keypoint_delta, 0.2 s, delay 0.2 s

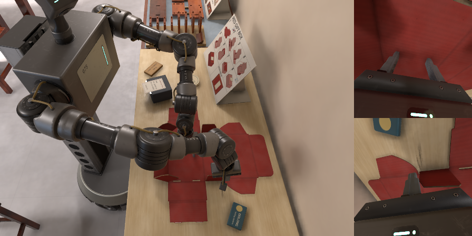R 208 984 386, 21 98 0, -98 21 -3, 0. L 34 1011 510, 1 96 -26, 100 0 3, 70. Base. Camera 1028, 0 82 58, 100 0 0

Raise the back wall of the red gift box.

R469469498503499501503499501 L500511499500500502500500502 B500500500
